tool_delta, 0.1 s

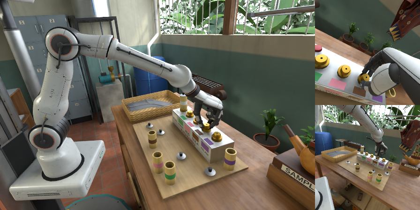R 204 434 697, 1 100 1, 98 -1 18, 22, tips 22 44 176, 34 87 178, 9 88 178, -14 60 80, -31 60 72. Base. Camera 568, -3 42 91, 100 7 0

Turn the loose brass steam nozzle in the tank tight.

R500500500501499520485t501515496i499493498m500493497r500500500l501500500 B500500500
